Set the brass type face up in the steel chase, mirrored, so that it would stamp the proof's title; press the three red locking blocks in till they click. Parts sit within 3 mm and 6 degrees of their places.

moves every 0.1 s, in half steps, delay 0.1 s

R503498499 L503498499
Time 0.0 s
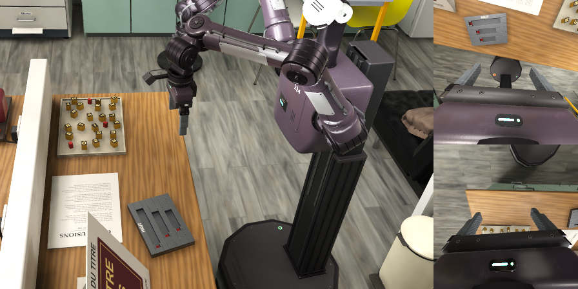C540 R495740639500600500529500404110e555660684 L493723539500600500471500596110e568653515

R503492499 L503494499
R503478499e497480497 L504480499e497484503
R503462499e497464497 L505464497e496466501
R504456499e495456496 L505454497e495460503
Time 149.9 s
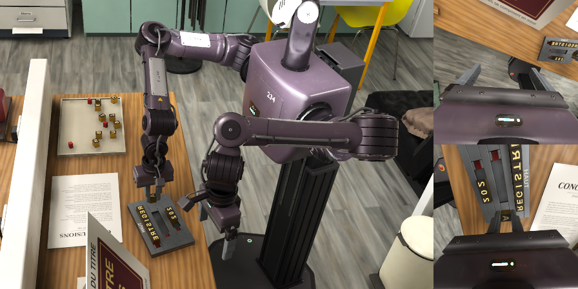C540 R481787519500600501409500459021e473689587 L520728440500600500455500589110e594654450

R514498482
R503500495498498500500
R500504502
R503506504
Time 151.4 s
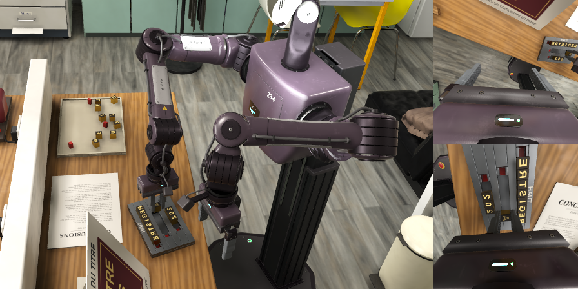C540 R482790516500600500410500456021e473690583 L520728440500600500455500589110e594654450

hold
hold
hold
R502504502
R502510502
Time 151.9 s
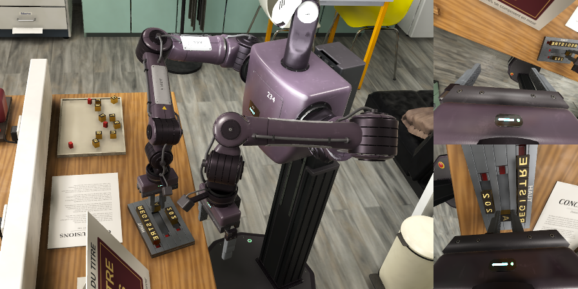C540 R482790516500600500410500456021e473691584 L520728440500600500455500589110e594654450

R500514502
R499516504
R499518506
R501516504
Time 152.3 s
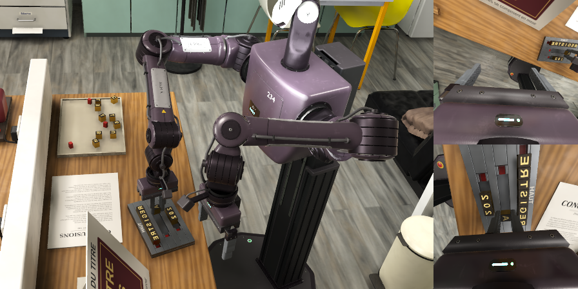C540 R482794517500600500410500455021e473693583 L520728440500600500455500589110e594654450

R501512504
R501510506
R499506506
R499504506
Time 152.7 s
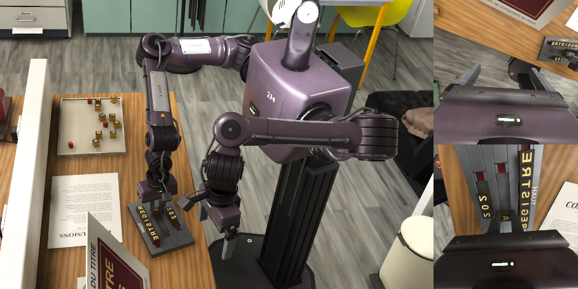C540 R482796517500600500410500456021e473694583 L520728440500600500455500589110e594654450

hold
hold
hold
R499500504500500500512
hold
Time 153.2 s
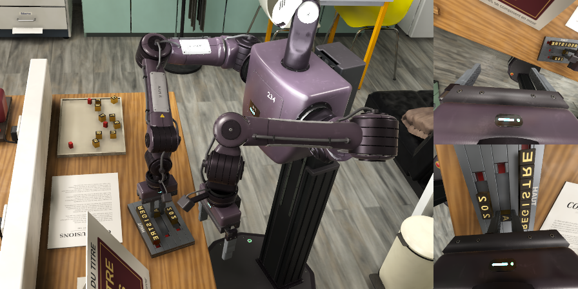C540 R482797517500600499410500456021e473695583 L520728440500600500455500589110e594654450

hold
hold
hold
hold
R503494504
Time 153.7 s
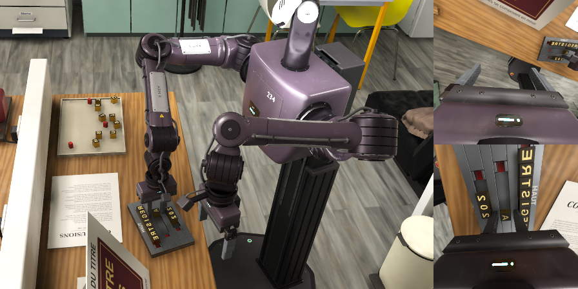C540 R482797517500600500410500456033e473695583 L520728440500600500455500589110e594654450

R503486504
R501476504
R499468506500502500500
R493466521500512500500
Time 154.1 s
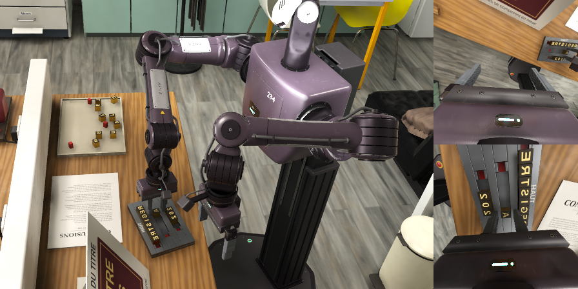C540 R482794517500600500410500456033e473693584 L520728440500600500455500589110e594654450

R486468544500524500500
R476478572500536500500
R466490598500550500500
R460496613500560500500
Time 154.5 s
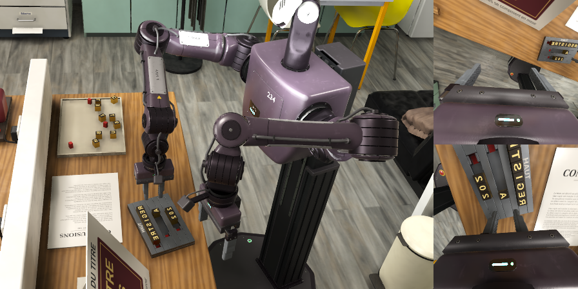C540 R476788532500600500402500482033e469691600 L520728440500600500455500589110e594654450

R458498617500562500500e498504613
R458498617500562500500e510502608
R459500619502564500500
R461500619502564500500
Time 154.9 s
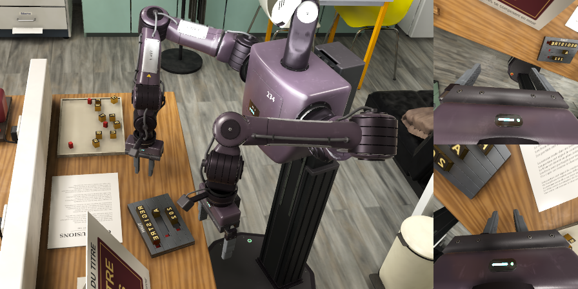C540 R468788555500600500403500524033e470691620 L520728440500600500455500589110e594654450

R459500619500564500500
R459500619500562500500
R461498619500562500500
R458498617500564500500e552512579
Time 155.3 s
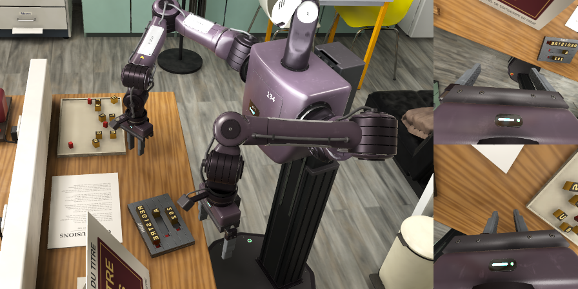C540 R459788581500600500426500567033e478695645 L520728440500600500455500589110e594654450

R458500617502564500500
R458500615502562500500
R458498617502562500500
R458498617500564502500
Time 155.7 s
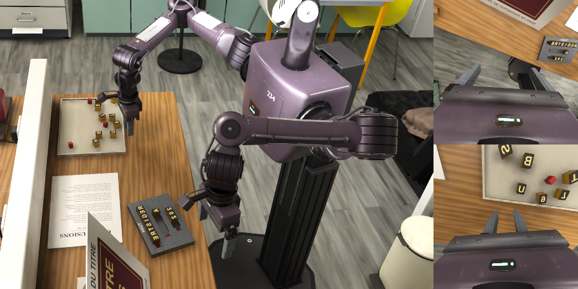C540 R448788610501600500472500596033e493699664 L520728440500600500455500589110e594654450

R460498617500564502500
R460498617502562500500
R458498615502562500500
R460500615502562500500
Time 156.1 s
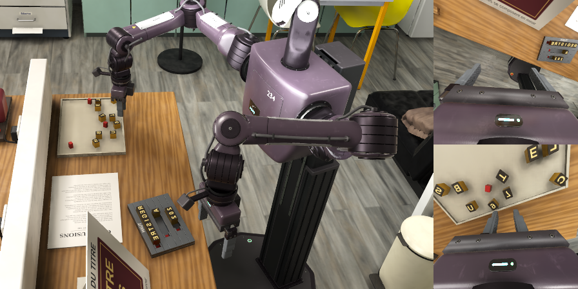C540 R438788636500600500521500598033e501702670 L520728440500600500455500589110e594654450

R462500611502562502500
R467502596500552502500
R474504574500540502500
R483506547502526500500
